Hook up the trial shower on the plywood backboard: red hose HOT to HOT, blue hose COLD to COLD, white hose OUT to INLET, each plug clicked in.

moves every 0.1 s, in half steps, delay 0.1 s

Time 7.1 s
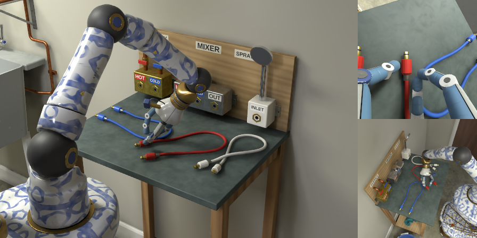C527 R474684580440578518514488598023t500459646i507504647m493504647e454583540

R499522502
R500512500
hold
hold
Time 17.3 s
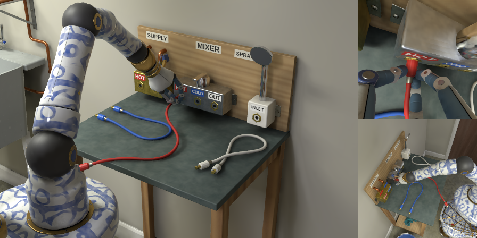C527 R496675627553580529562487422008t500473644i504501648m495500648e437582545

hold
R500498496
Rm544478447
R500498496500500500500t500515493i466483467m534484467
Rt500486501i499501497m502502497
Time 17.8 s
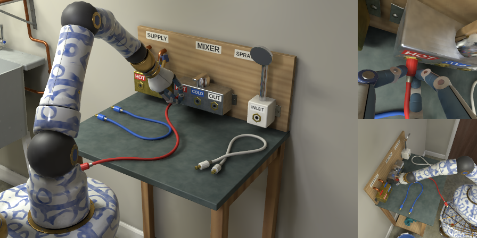C527 R496675627553580529561487422008t500473644i504500648m495499648e437582545

Rt500481500i502504499m498505499
R496500499t500479499
Rt500493500i500503499
Rt500504502
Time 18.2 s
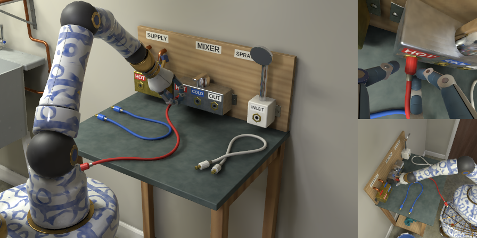C527 R496675627553580529561487422026t500452644i507504647m493503647e437581544

hold
hold
hold
hold
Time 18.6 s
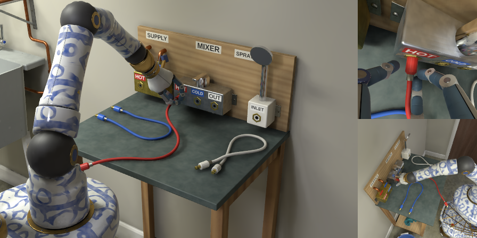C527 R496675627553580529561487422023t500459646i507504647m493504647e437581544

R491478484
R480456467
R471440451
R467436445
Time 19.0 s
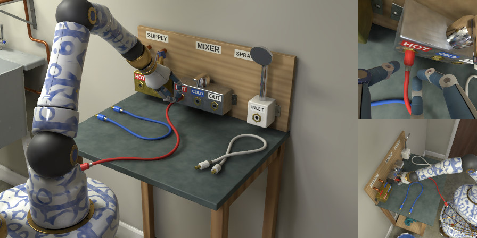C527 R492667620553579529561487422023t500459646i507504647m493504647e434575537

R464432442
R461434443
R464442448
R470452455
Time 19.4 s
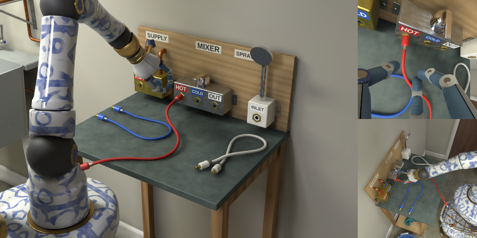C527 R484653609553579530561488422023t500459646i507504647m493504647e431565521

R483470472
hold
hold
hold
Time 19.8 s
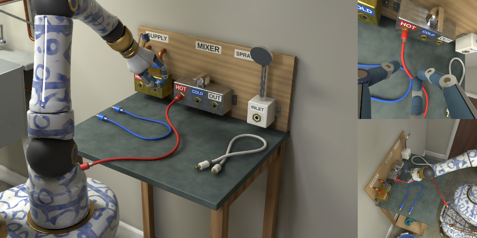C527 R482650605553579529561487422023t500459646i507504647m493504647e430563516

hold
R503500503501496498500
R509498510499486491500
R517498517498470482500
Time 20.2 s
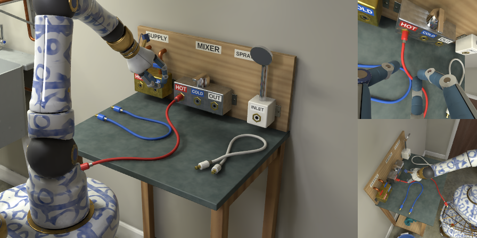C527 R483649606554578531564485425023t500459646i507504647m493504647e430563517

R521500525494452475500e494500498
R515502529492434469500e495498496
R498512529487418465500
R474528518481406465500
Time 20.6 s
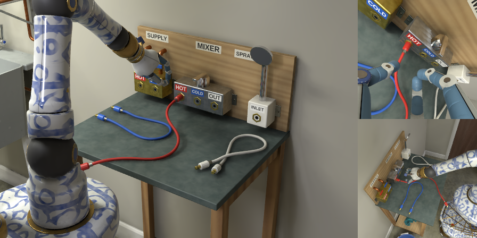C527 R486650613550569551586465462023t500459646i507504647m493504647e430563516

R444548503476394468500
R417566476469384474500e501498492
R394582440466380481500e501498492
R380594398462380493500e503498492
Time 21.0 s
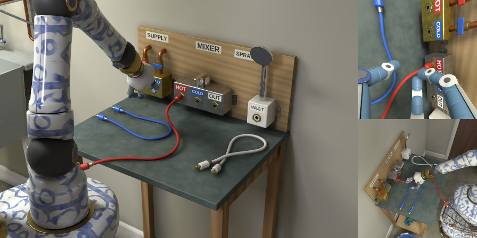C527 R472661611520574565579449533023t500459646i507504647m493504647e430562515

R377588365461386503500e504498495
R383576342460394511500e503498497
R398556332461406518500e504500500
R418534340466422524500e504502501
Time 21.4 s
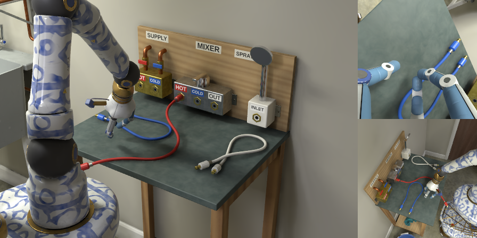C527 R445679580473588540527467591023t500459646i507504647m493504647e431562513

R438516362470440523500e503502503
R457504397477456517500e500502504
R476500438485474512500
R490500475492488505500
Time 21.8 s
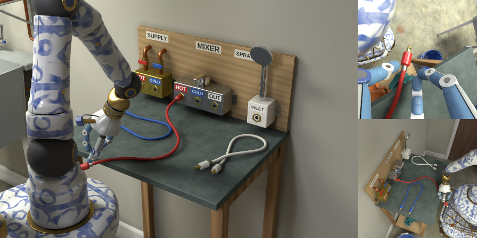C527 R432681552450586507491486599023t500459646i507504647m493504647e431561512

hold
hold
hold
R494518504513498505500
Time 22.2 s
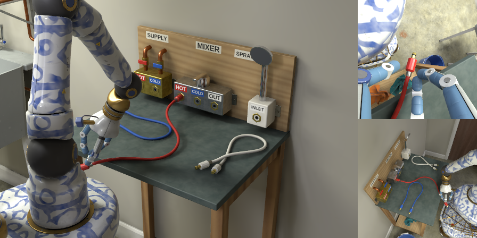C527 R432681551449586505489488599023t500459646i507504647m493504647e431562512

R491536507525496507500
R493540506519498505500
R497532503510500502500
R497518501
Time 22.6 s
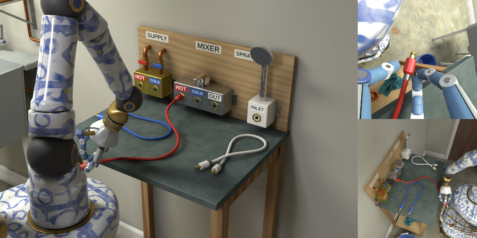C527 R430689553446583515488475596023t500459646i507504647m493504647e434565520

hold
hold
hold
Rt500504501i496498500m504498500
hold
